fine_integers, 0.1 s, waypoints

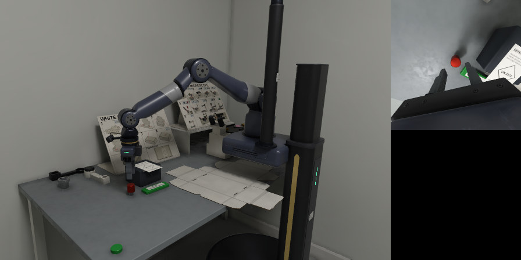R 292 584 853, 0 0 -100, 70 -71 0, 47. Base. Camera -572 1160 1265, 65 -72 -22, -74 -67 2
29219,58357,85251,29032,11898,7,4703,0,0,0

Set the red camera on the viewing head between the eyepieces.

29243,58342,83675,29030,11897,5,4703,25,-5,0
